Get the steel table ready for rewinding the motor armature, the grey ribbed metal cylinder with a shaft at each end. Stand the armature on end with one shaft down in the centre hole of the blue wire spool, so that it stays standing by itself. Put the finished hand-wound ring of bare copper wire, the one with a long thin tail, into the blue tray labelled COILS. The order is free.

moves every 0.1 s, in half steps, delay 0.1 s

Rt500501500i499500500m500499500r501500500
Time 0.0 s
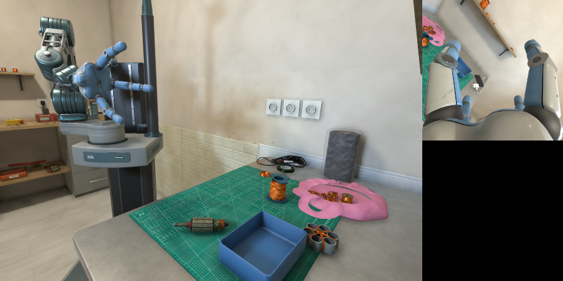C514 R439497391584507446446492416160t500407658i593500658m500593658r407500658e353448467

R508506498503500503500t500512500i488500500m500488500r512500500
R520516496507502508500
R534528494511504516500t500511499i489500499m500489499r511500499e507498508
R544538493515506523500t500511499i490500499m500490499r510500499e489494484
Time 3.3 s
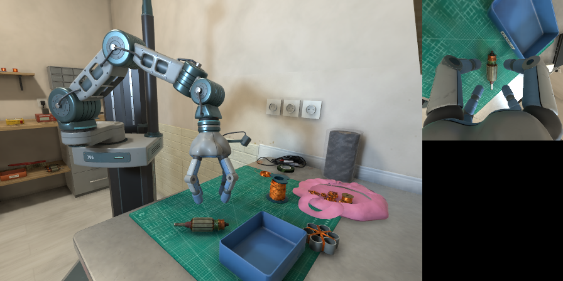C514 R499566374504597474432484428069t500456657i544500658m500544658r456500658e436473414

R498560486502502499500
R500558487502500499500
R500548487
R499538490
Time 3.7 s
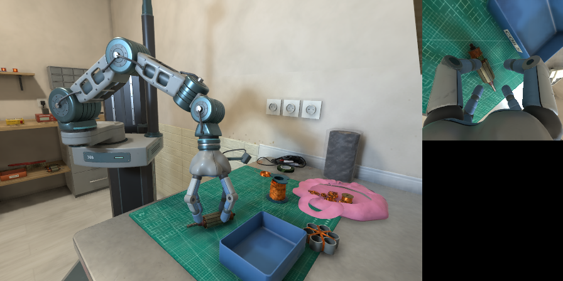C514 R500577371506597476432486428067t500458656i544500658m500544658r456500658e439478411

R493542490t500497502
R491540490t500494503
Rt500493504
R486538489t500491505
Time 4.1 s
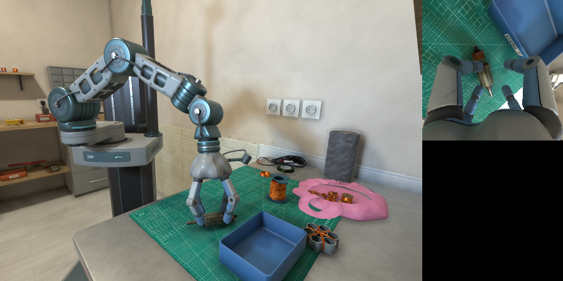C514 R501578372509597478432490427064t500461654i544500658m500544658r455500658e439479410

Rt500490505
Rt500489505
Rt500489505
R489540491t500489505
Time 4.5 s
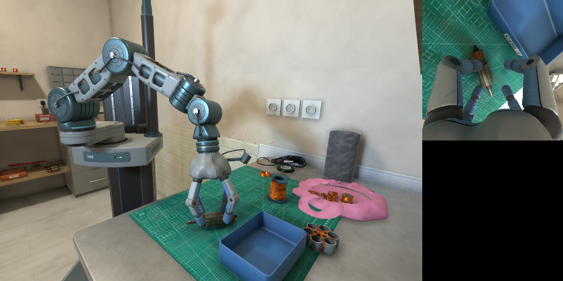C514 R501577371509597478432490427067t500458656i544500658m500544658r455500658e438479409

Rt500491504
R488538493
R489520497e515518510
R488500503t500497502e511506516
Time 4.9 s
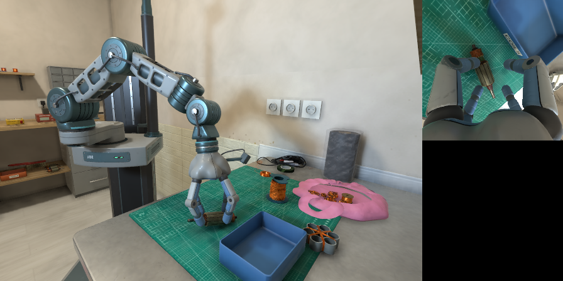C514 R501577371510597479432491427074t500451659i544500658m500544658r455500658e438479409

R491476511t500499501
R499452519494496508500t500503500
R512456528495484504500t500505498
R520478534495472504500t500506498
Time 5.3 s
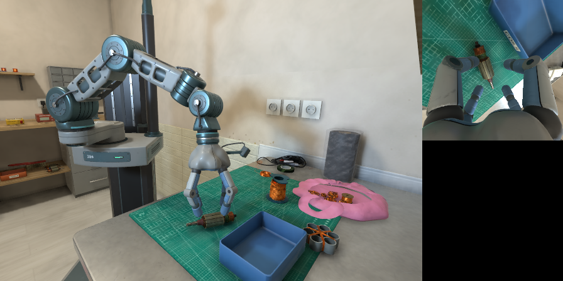C514 R500571373506597477433487426075t500450660i544500658m500544658r455500658e436476411

R526504530496468501500t500504498
R525520522496470501500
R516540506498482501500t500501499
R512556492500492500500
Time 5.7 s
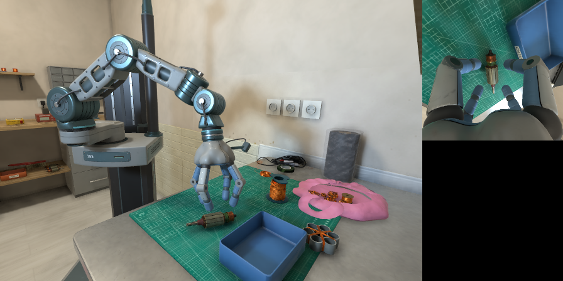C514 R505572379510597476451484415070t500455658i544500658m500544658r455500658e438475415

R507552488
R503538491
R501518498
hold
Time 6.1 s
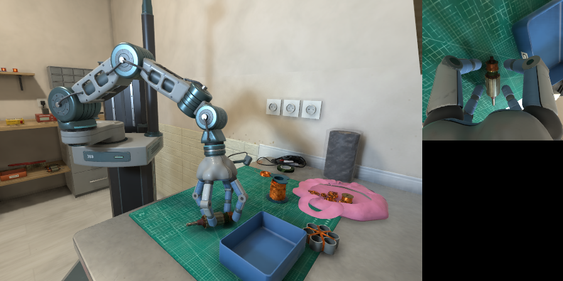C514 R506582377510597476452484414069t500456657i544500658m500544658r455500658e442481413

R500500500
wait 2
Rt500505500i495500500m500495500r505500500
hold
Rt500505500i495500500m500495500r505500500
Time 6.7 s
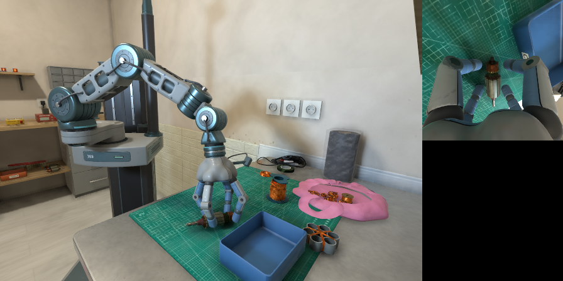C514 R506582377511597476452484414065t500458657i542500658m500542658r458500658e442481413

Rt500505500i495500500m500495500r505500500
Rt500505500i495500500m500495500r505500500
Rt500505500i495500500m500495500r505500500
Rt500505500i495500500m500501500r505500500
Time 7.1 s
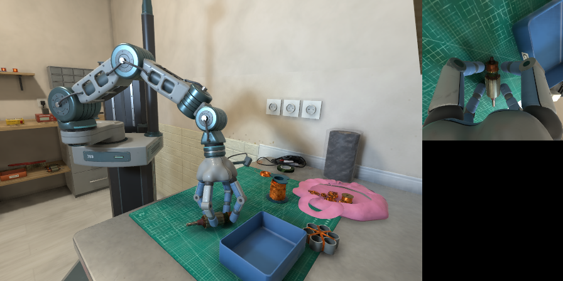C514 R506582377511597476452484414054t500465657i536500657m500537658r464500658e442481413

Rt500505500i495500500m500501500r501500500
Rt500505500i495500500
Rt500505500i495500500
Rt500499500i495500500
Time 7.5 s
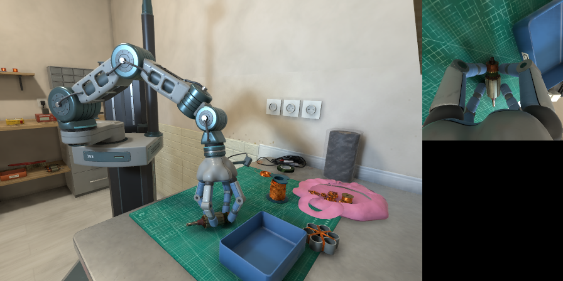C514 R506582377511597476452484414049t500470658i530500657m500538658r465500658e442481413

Rt500501499i499500499m500497499r502500499
Rt500511495i484500493m500481493r518500493
Rt500523489i468500482m500465484r534500483
Rt500530483i458500471m500455473r544500473
Rm500457474
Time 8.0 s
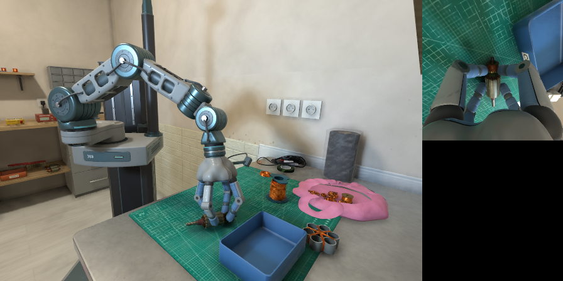C514 R506582377511597476452484414040t500475655i526500656m500534656r469500656e442481413

R499490498501500498500t500526486i459500472
R499470498503500495500
R502444501505498488500t500523488
R507422510508498479500
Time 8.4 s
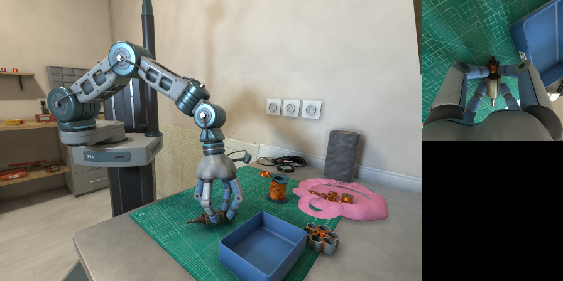C514 R507577377515597478452488413037t500477654i526500656m500533656r469500656e438478412

R515422514512498469500
R525440520513496467500
R530458524515494466500
R533468528515494466500
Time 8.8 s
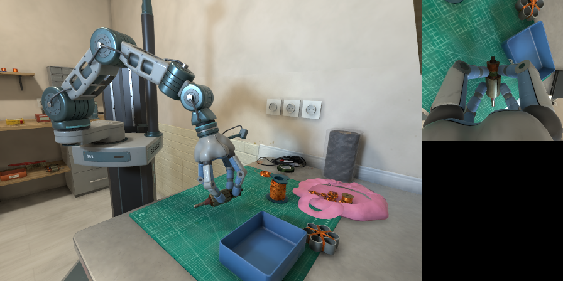C514 R511565381533593486453504412037t500478654i526500657m500533656r469500656e429472411

R531468526515496464500
R533470528515496464500
R533472528516496464500
R533472528516496464500e476514490
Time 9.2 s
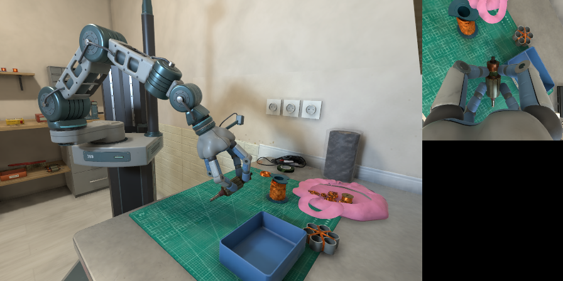C514 R518559387556583497459524412037t500478654i526500657m500533656r469500656e423471410

R533472528515496464500t500522488i458501471m501457474r542501474
R533470528515496464500
R535470527515496464500
R535474527515496464500
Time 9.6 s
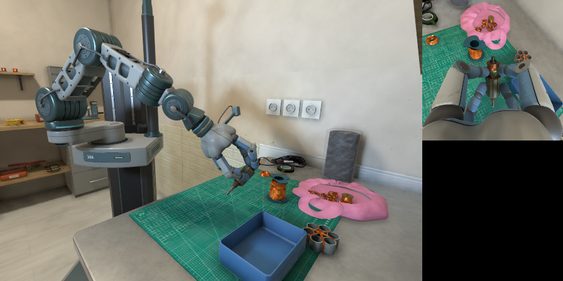C514 R527552393577564508471545415037t500478654i526500656m500533656r469500656e419474408

R536474529515496464500
R535472527515496464500i458501470m501457474r542501473
R533472528514496463500
R533474528515496464500t500521489i458501470m501457474r542501473
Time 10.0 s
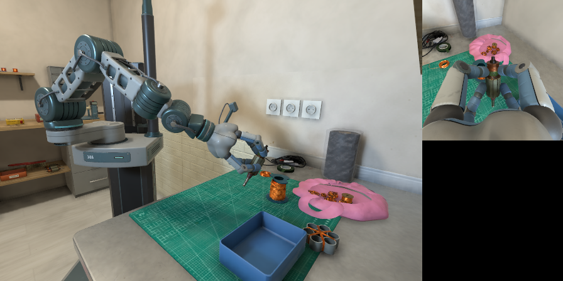C514 R534547399588544515485557420037t500478654i526500656m500533656r469500656e420478406

R536474529515496464500i458501470m501457474r542501473
R538476529515496464500i458501470m501457474r542501473
R538484530513496465500i458502470m501457474r542502473
R541496532514496469500i458502470m501457474r542502473
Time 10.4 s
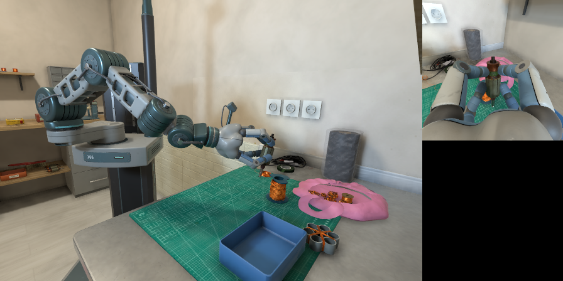C514 R542541405596519521503567426037t500478654i526500656m500533656r469500656e425486404

R538506530511496474500i458502470m501457474r542502473
R528512525507498481500i458502470m501457474r542502473
R517510516505500488500i458502469m501457474r542502473
Ri458502469m501457474r542502473
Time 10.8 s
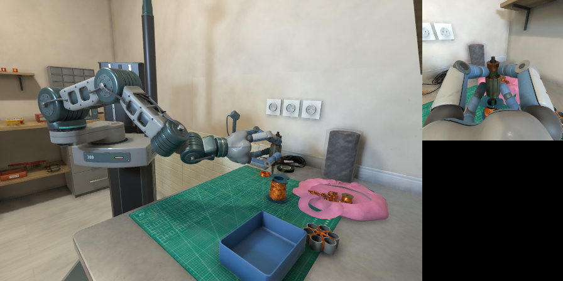C514 R549542411597501523516571431037t500478654i526500656m500533656r469500656e433498403

Ri458502469m502457474r542502473
Ri458502469m502457474r542502473
Ri458502469m502457474r542502473
Rt500520490i457502469m502457474r542502473
Ri457502469m502457474r542502473
Ri457502469m502457474r542502473
Ri457502469m502457474r542502473
R501500502i457502469m502457474r542502473
R512510505499500498500i457502469m502457474r542502473
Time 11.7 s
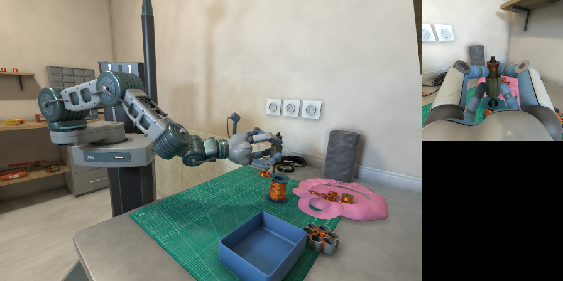C514 R549543411597500523516571432037t500478654i526500656m500533656r469500656e434500403

R523522508499500496500i457502469m502457474r542502473
R523538506499500496500i457502469m502457474r542503473
R511548503i457502469m502457474r542503473
R501550502i457503469m502457474r542503473
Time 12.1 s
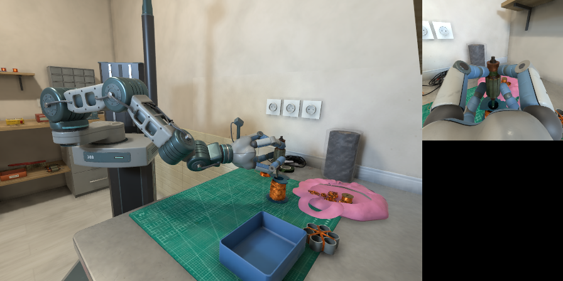C514 R553547412597498524518570431037t500478655i526500656m500533656r469500656e438505403

R498546501i457503469m502457474r542503473
R500536500t500519491i457503469m502457474r542503473
R499526498i457503469m502457474r542503473
R498512501i457503469m502457474r542503473e497518503
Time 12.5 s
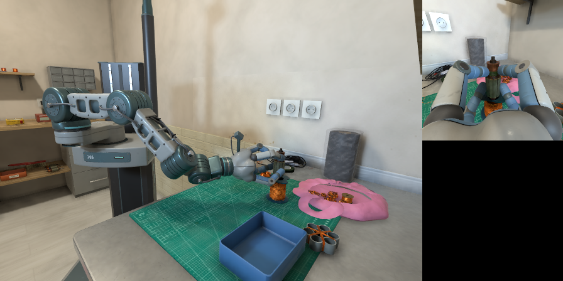C514 R553557412597498523518570431037t500478655i526500656m500533656r469500656e441513402

R498502501i457503469m502457474r542503473
Ri457503469m502457474r542503473
Ri457503468m502457474r542503473
Ri457503468m502457474r542503473
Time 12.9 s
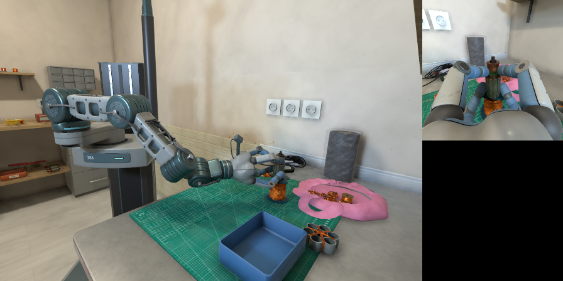C514 R553559412597498523518570431037t500478655i526500656m500533656r469500656e440515403

R500502500t500511495i473502485m501474488r525502487
Rt500501499i497500499m500497499r503500499
Rt500498500i502500500m500502500r498500500
Rt500496500i503500500m500504500r496500500
Rt500488501i510500500m500509500r491500500
Rt500479502i517500500m500515501r484500501
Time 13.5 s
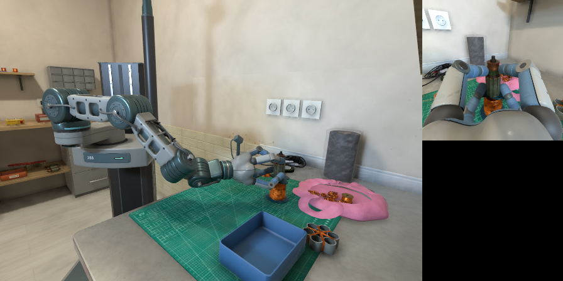C514 R553559412597498523518570431045t500474655i530500657m500537657r466500657e440516403

Ri517500500r488500501
Rt500491501i508500500m500504500r496500500
Rt500499501i501500500m500496500r501500500
Rm500495500
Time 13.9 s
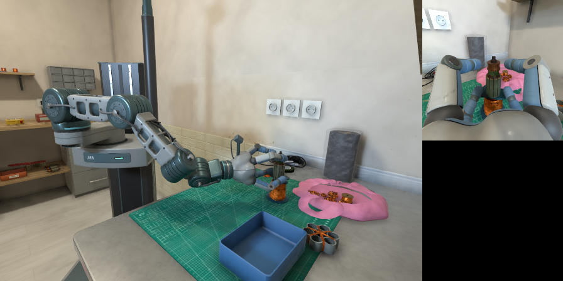C514 R553559413597498523518570431075t500455657i546500657m500549657r454500657e440515403

hold
hold
hold
hold
R478496496
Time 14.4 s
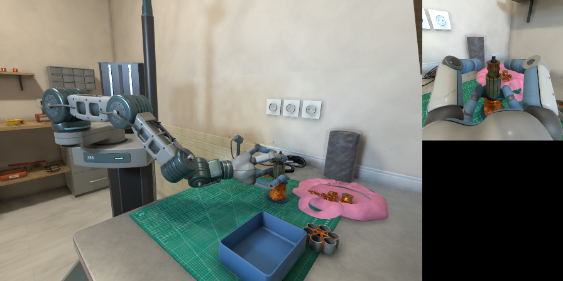C514 R553559412597498523518570431070t500456658i545500657m500545657r455500657e440516403

R453492491501500502500t500504500i496500500m500496500r504500500
R432488489502502506500t500508498i490500498m500489498r510500498
R432488497501504512500t500503500i496500500m500496500r503500500
R461492522500508523500t500508498i488500497m500488497r511500497
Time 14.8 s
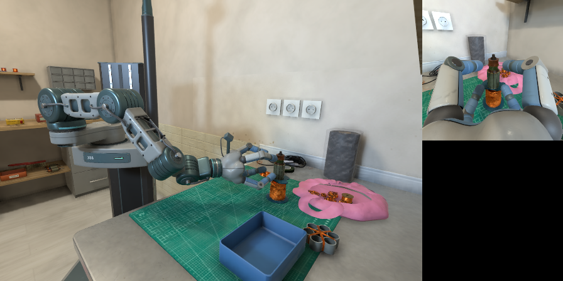C514 R543558411598501522515571431058t500461657i539500656m500538657r461500656e434511402

R493496548501510531500t500498501i502500501m500503501r498500501
R515498564501510537500
R519498565501512539500
R521496565501514539500e510416583
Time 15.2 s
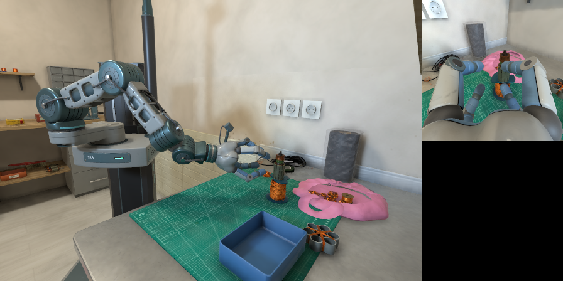C514 R542557420596522516495572431059t500461658i538500657m500539657r461500657e433493411

R521496565501516537500m500501500
R522494562501516537500
R523498564501516539500
R523496564499516540500
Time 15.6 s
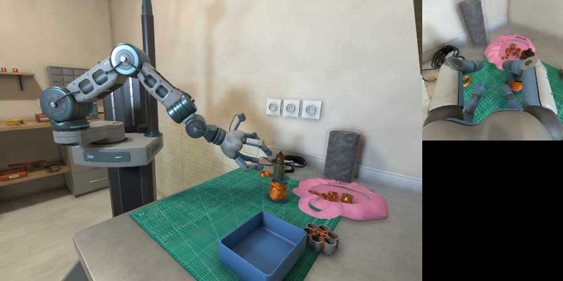C514 R546557432588546507470568434062t500460658i540500657m500540657r460500657e435479426

R521496565499516538500
R523496564501514537500
R525498564501514537500
R525496564501514537500
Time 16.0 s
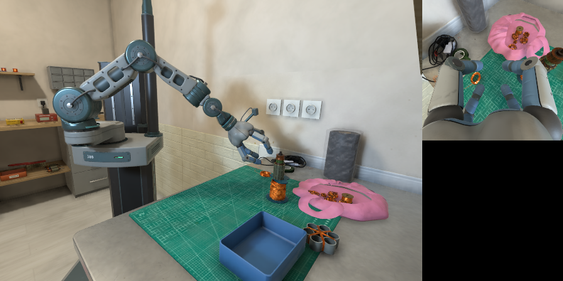C514 R550558445573568499446557438062t500460658i540500657m500540657r460500657e441474436

R523498564501514537500
R524504560501514537500
R525512555501514537500
R526534540500514535500
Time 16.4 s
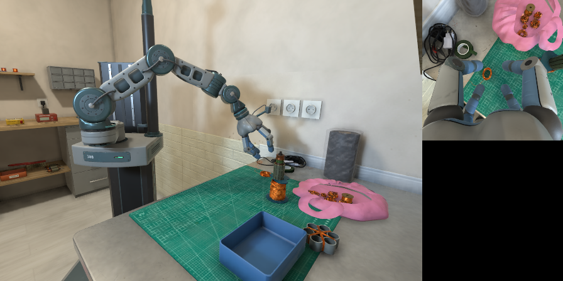C514 R555559459549587493425538446062t500460658i540500657m500540657r460500657e458476448

R528552525501512531500
R523554508500508521500
R516538499500504513500
R506518498
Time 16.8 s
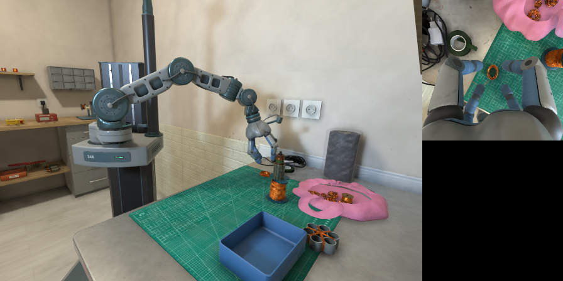C514 R559568462534594490417525451062t500460658i540500657m500540657r460500657e469483453

R502506499
hold
hold
hold
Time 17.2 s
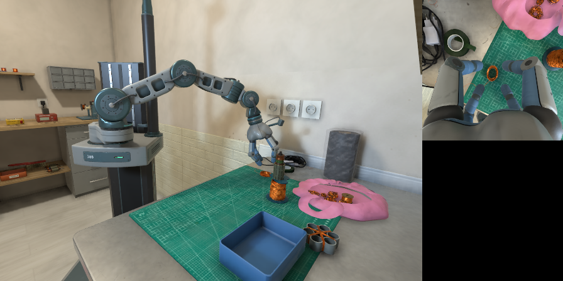C514 R559570462533594490416524451062t500460658i540500657m500540657r460500657e472485454

R510516497
R518532497
R522548496
R520548496
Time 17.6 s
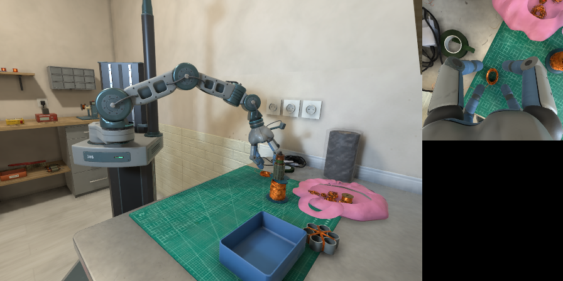C514 R562574461533594490416524451062t500460658i540500657m500540657r460500657e474488454

R513540494
R508528498
R504514499
hold
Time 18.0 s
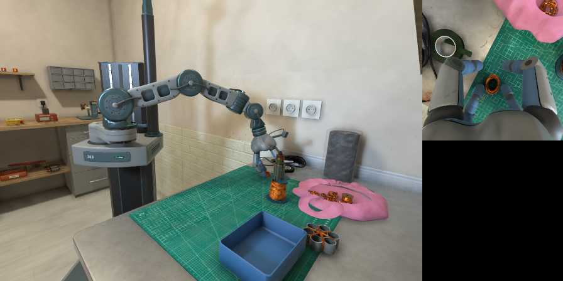C514 R564582461533594490416524451062t500460658i540500657m500540657r460500657e477493454

R500500500
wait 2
R500502500t500511500i489500500m500489500r511500500
R502504499t500506498i493500498m500493498r507500498
Rt500504500i497500500m500497500r503500500
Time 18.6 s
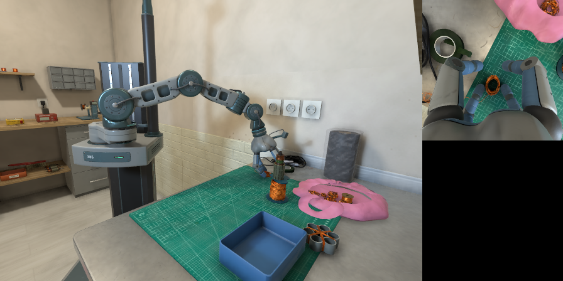C514 R564582461533594490416524451057t500462658i538500657m500538657r462500657e478494454

Rt500504500i496500500
Rt500503501i497500501m500501501r499500501
Rt500504500
Rt500504498i494500498m500492498r508500498
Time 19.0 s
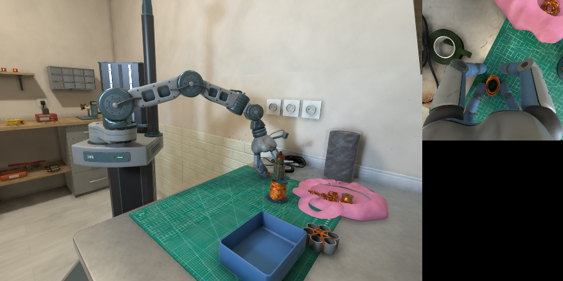C514 R565582460533594490416524451047t500469658i531500657m500535657r465500657e478494454

R498498501t500511495i483500493m500481493r519500493
R490480503t500517492i474500487m500471487r529500487
R478456502500502500500i479500489r527500487
R459436489500506500500t500505498i492500495m500476489r524500489e458458485
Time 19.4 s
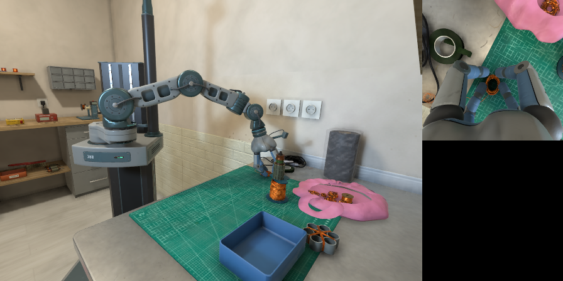C514 R564581461533594490416524451031t500481653i516500651m500531656r468500657e477493454

R445430468501508502500t500485507i520500510m500498501r503500501e446448472
R435446442501510502500i521500511
R433468422501512504500m500497501r504500501
R434482409501514504500m500495500r506500500
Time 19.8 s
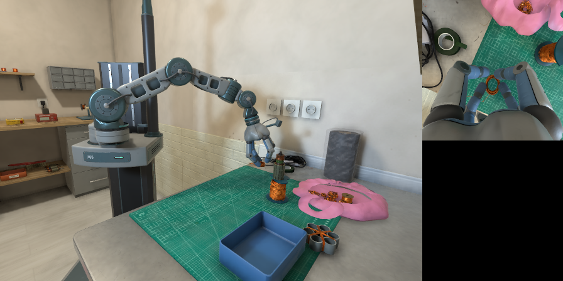C514 R554569455532594489414524455039t500475656i521500655m500533658r467500658e467483449

R433486407503514503500m500494500r507500499
R437486406502512501500m500493499r508500498
R441486400501514502500m500492498r508500497
R449488398501514504500m500492497r509500497
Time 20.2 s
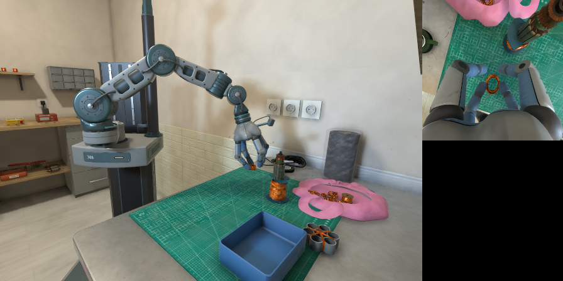C514 R540565436530594487410524464043t500471657i528500658m500533660r467500659e455475438

R457488396501514504500m500491496r509500496
R464488392501514502500m500490496r510500496
R472486390501514502500m500490496
R481488387501514502500m500490496r511500496
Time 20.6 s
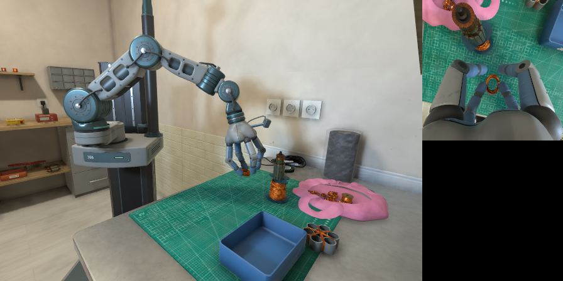C514 R531563414527595485406523473042t500471657i528500658m500532659r468500659e447472428

R489488386501514502500m500489496r512500496
R498488386501514502500m500489496r512500495
R502488387501514502500m500488495r513500495e511530451
R508488387501514502500e519530453
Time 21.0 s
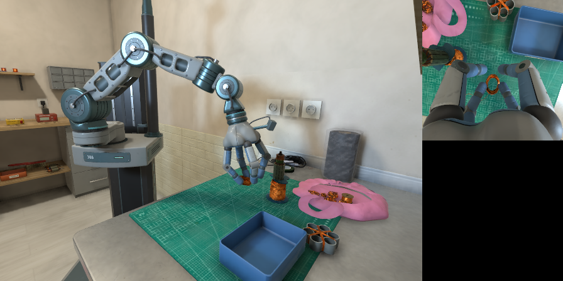C514 R528560390524595483404521483042t500471657i528500658m500532659r468500659e447473418

R506490386501514502500m500487495r514500495e525534451
R508494387501512502500
R505500388500512500500m500486495r515500494
R502516399500512500500
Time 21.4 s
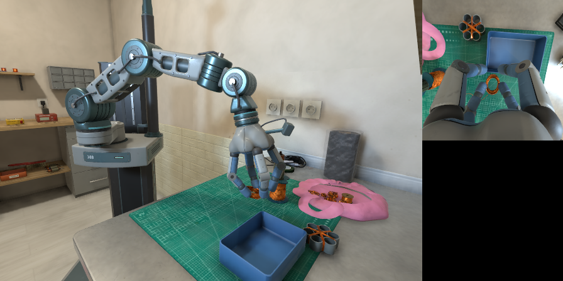C514 R530558367521596482402520492042t500471657i528500658m500532658r468500658e452480407

R497530418500508500500m500485494r516500494
R496532445498506501500
R495524468m500484494r516500494
R499512488r517500493
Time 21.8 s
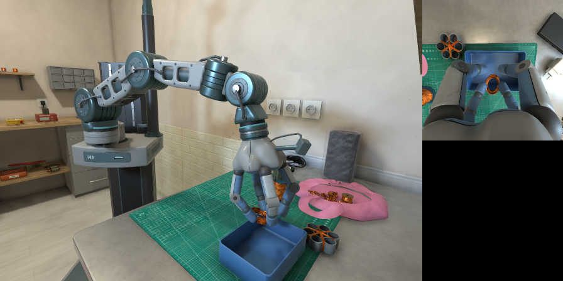C514 R529563349519596481402519499042t500471657i528500658m500532658r468500658e456489399

Rm500483494
Rr518500493
Rm500482493
Rr518500493
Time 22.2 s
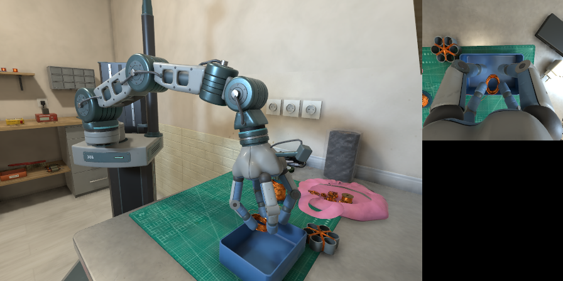C514 R529565347519596480402519499042t500471657i528500658m500532658r469500658e457490399

Rr519500492
Rm500481493
Rr520500492
Rm500480492
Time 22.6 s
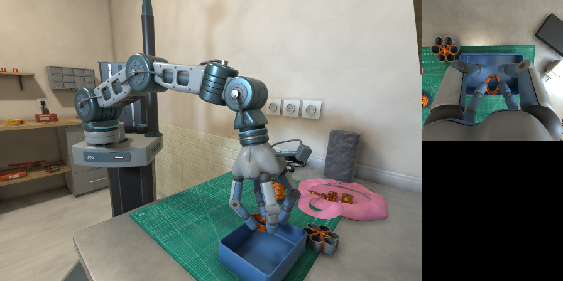C514 R529565347519596480402519499042t500471657i528500658m500532658r469500658e457490399

hold
Rm500479492r521500492
hold
Rm500478491r522500491
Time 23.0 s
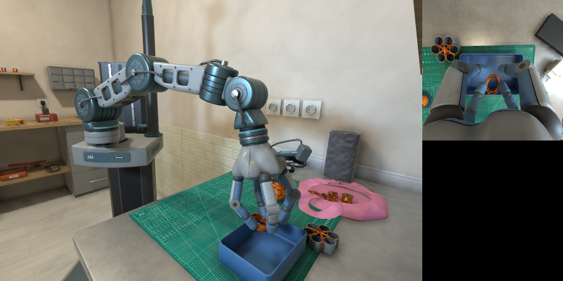C514 R529565347519596480402519499041t500471657i528500658m500531658r469500658e457490399

hold
hold
Rm500478491r523500490
R500504500r524500490
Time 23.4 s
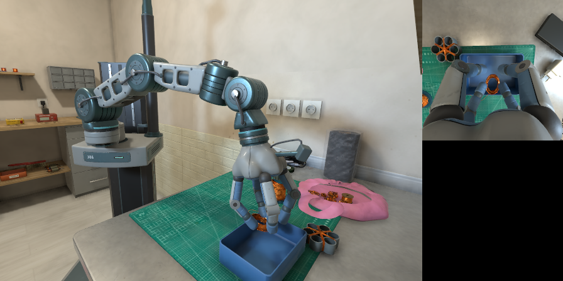C514 R529565348519596480402519499041t500471657i528500658m500531658r469500658e457490399

R502518499m500477490
R504534499
R506550498r525500489
R505558496m500476490
